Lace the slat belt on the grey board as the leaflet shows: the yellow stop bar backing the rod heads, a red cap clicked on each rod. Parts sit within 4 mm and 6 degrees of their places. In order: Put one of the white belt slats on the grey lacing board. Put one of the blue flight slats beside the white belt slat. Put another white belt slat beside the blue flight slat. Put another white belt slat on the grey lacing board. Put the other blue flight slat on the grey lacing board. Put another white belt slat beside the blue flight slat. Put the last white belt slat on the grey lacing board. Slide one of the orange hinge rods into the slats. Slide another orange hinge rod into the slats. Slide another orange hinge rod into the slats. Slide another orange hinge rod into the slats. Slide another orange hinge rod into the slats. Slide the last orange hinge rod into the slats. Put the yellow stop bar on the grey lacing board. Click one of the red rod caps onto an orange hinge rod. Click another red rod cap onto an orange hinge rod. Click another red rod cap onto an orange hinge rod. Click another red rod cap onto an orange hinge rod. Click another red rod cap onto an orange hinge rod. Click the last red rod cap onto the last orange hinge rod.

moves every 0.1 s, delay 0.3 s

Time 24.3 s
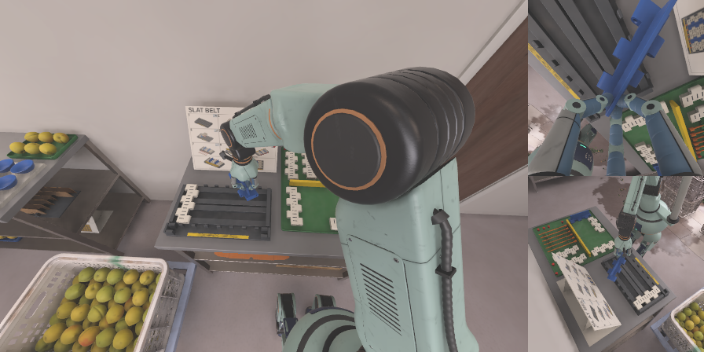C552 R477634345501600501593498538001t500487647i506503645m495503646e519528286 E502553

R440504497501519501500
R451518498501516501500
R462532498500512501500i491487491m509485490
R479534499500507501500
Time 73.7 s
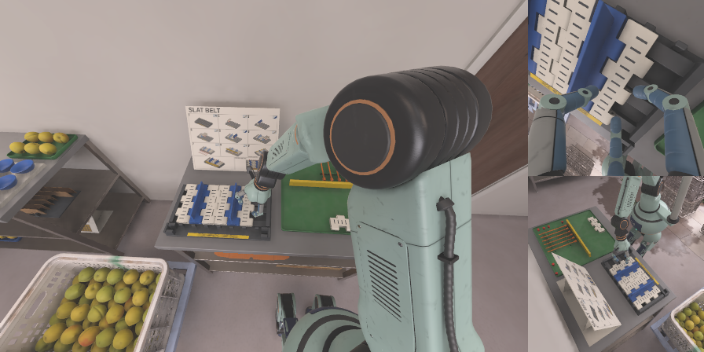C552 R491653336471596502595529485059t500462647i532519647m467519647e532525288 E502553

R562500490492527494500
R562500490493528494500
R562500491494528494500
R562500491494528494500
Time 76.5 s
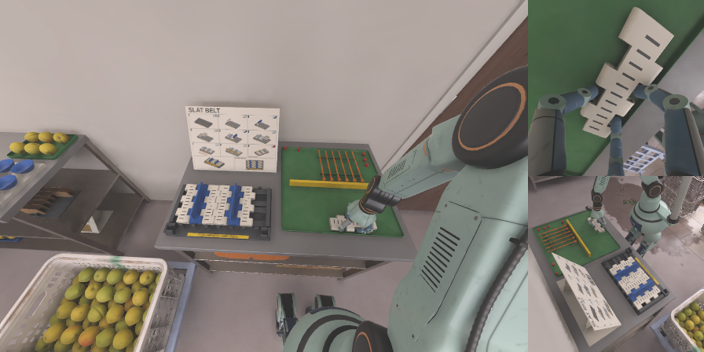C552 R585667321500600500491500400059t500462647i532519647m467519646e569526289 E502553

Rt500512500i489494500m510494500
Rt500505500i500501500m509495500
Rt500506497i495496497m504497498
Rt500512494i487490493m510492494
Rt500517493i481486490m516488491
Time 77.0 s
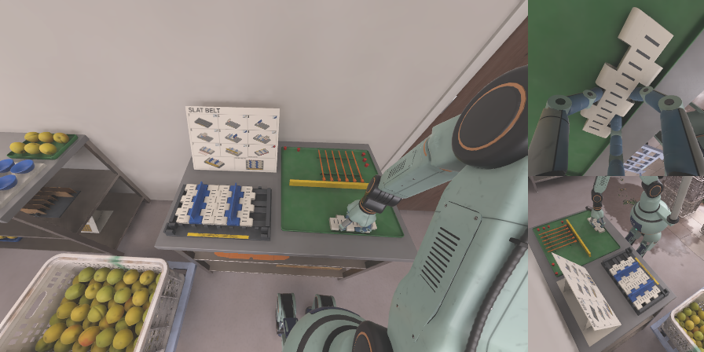C552 R585667321500600500491500400043t500470648i524515647m475516647e569526289 E502553

Ri485488492m514489492
Rt500518493i486487493m513489493
Ri487487493m512489494
Rm512488494
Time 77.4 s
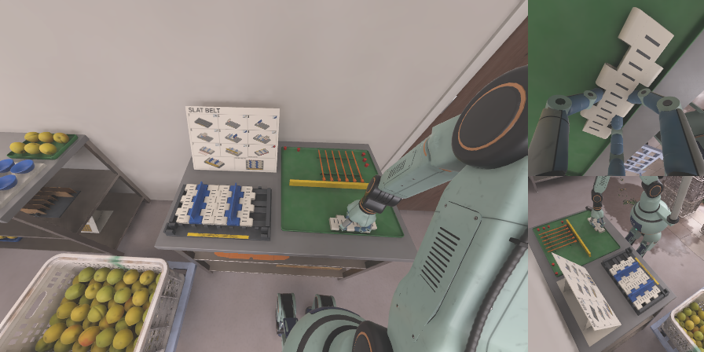C552 R585667321500600500491500400037t500471646i520514645m479514645e569526289 E502553

R500498500
R500488500i488486493
R498475500500499500500
R490462502500495499500
R478457504500488498500i488485493m511487494
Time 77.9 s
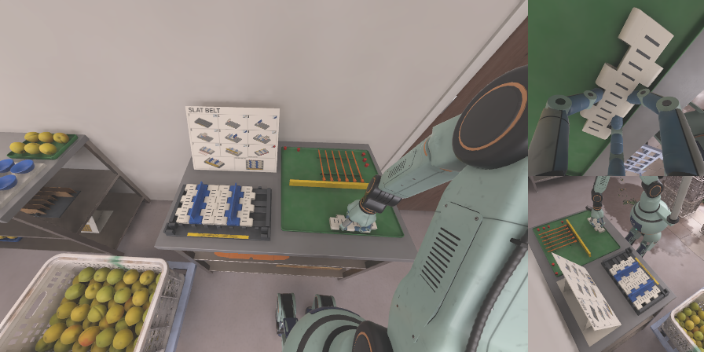C552 R585665320500600500491500400036t500471646i520514645m479514645e568524288 E502553

R461470507499479496500
R446486510498472495500
R440497511497469495500
R439499512497467495500i489485493m509487494
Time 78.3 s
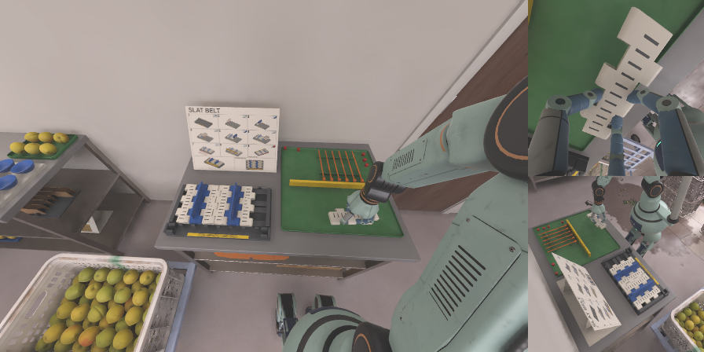C552 R575650323504600500510500400036t500471646i521513645m479514645e559515277 E502553

R438500511496467495500
R437500511496467495500
R439501511495468496500
R439501511494468496500
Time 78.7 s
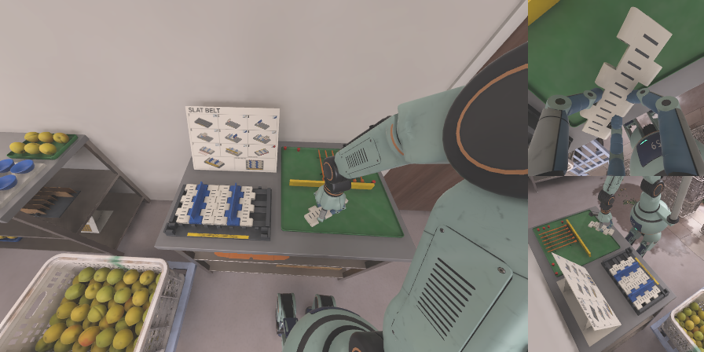C552 R549649327513599499555492417036t500470646i521513645m479513645e548516278 E502553

R439501510494469496500i490485494m508487495
R440501510493469496500
R441503510492469495500
R446506509493472496500
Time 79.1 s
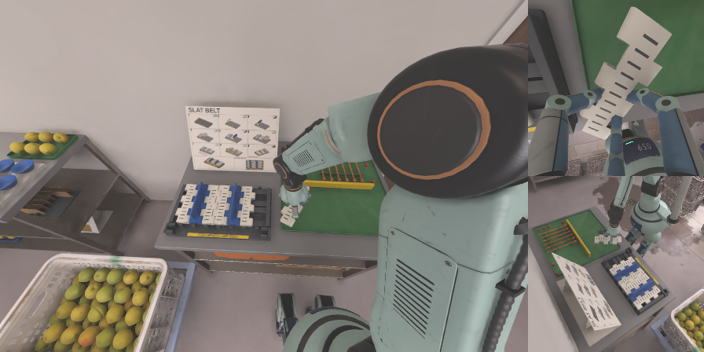C552 R523649332521598499586481453036t500470647i521512645m479513645e535521283 E502553

R464513506495481498500
R483518503498491499500t500520492i491485493m507487495
R495514501
R499507500500499501500
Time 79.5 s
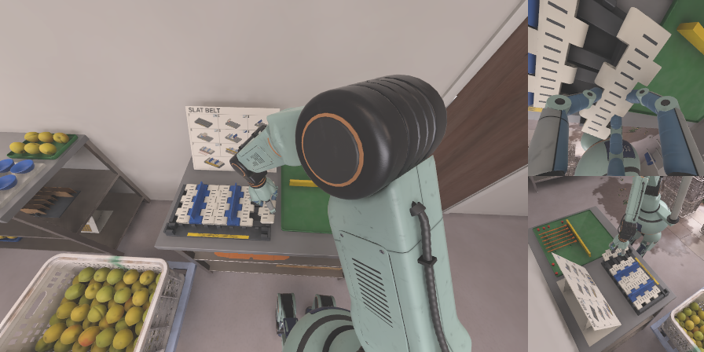C552 R502652336528596499596472492036t500470647i521512645m479512645e521530289 E502553

R500502500i492484494m506487496
hold
hold
hold
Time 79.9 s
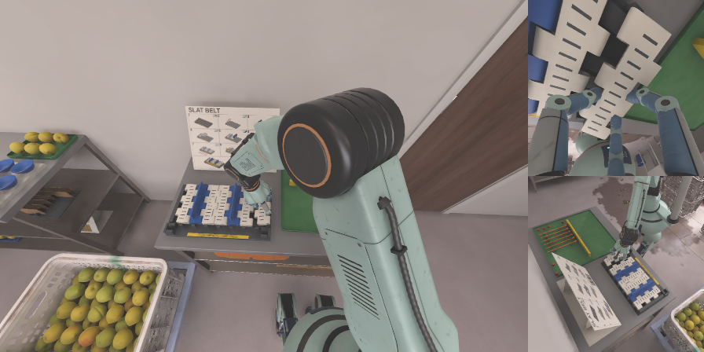C552 R500656336528596499596472495037t500469647i521512645m479512645e519532291 E502553

R502503500501500500500
R503507500
R502508500501500500500
R500507500
hold
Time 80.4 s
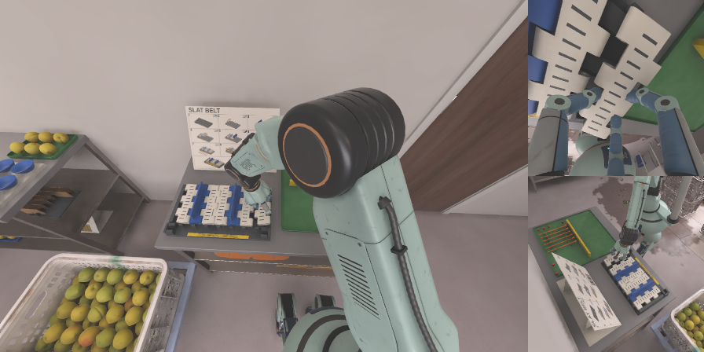C552 R501657336528596500596472495037t500469647i521511645m479512645e519533291 E502553

R500501500
hold
hold
Rt500511496i495494497m503494498
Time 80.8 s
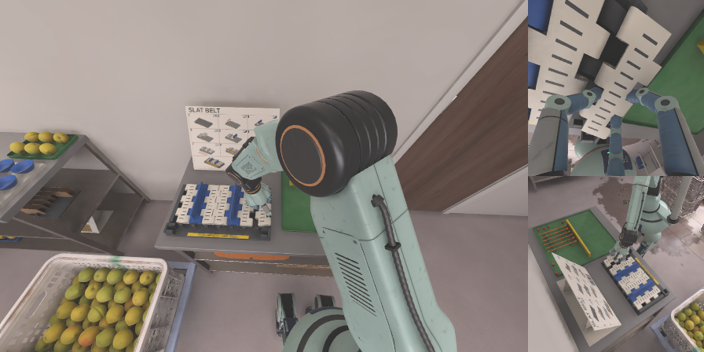C552 R501659336528596500596472495038t500468647i521512645m479513645e518534292 E502553

Rt500501500i499500500m501500500
Rt500498500i502501500m498501500
Rt500496500i504502500m496502500
Rt500494499i510505500m492504500
Rt500494500i511505501m491505501
Rt500499500i507504501
Rm497502501
R500500500500500502500
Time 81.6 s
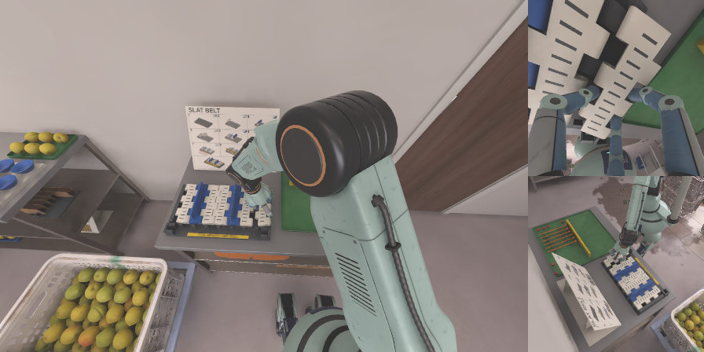C552 R501659336528596500596472495053t500462646i529516646m472516645e518534292 E502553

R501499500500500507500
R502498500500500514500
R503498500500499520500
R504498500500499523500
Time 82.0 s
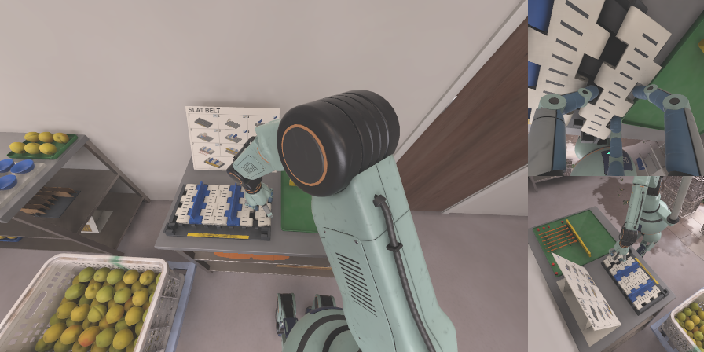C552 R501659336524597500597476495057t500463647i532518646m469518646e520532292 E502553

R504498500500499523500
R502498500501500520500
R500498501501500514500
R497499501500500508500
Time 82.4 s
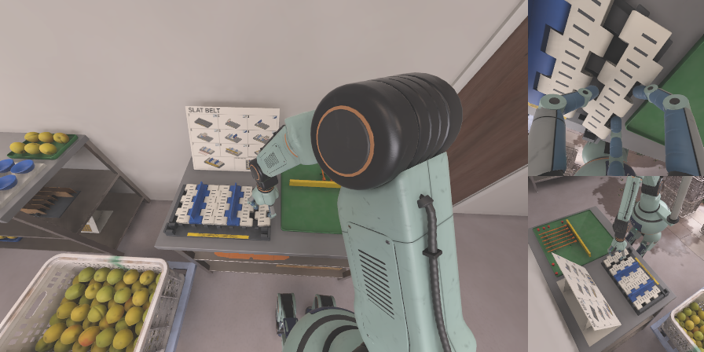C552 R501659336492600500600508496057t500463647i531518646m469518646e531527290 E502553

R493500501500500504500
R491500500
R491500500
R491501500m499500500
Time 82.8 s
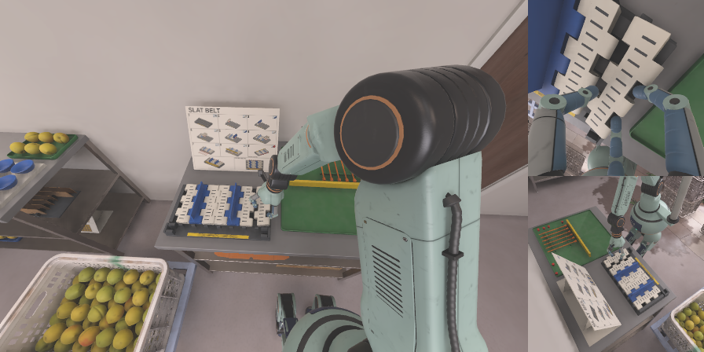C552 R499658336478598501598522496057t500463647i531518646m469518646e534526290 E502553

R492503500
R495502500
R498501500
R501497500
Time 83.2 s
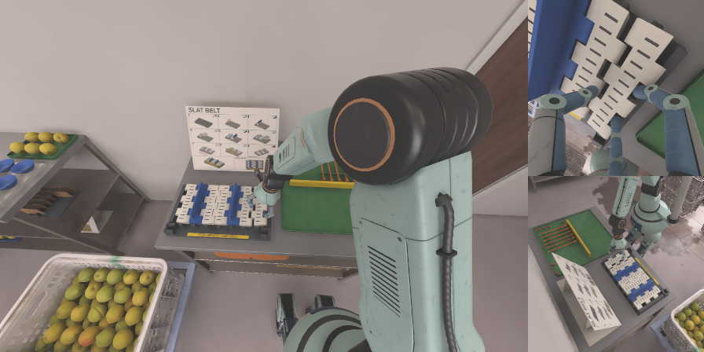C552 R496659336478598501597522496057t500463647i532518647m469518646e532527291 E502553

R503492500
R504488500
R503486500
R502489499
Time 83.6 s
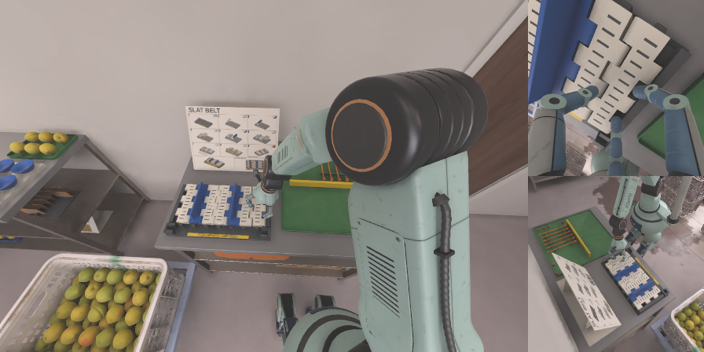C552 R496657336478598501597522496057t500463647i532518647m468518646e532526290 E502553

hold
R500499500
hold
hold
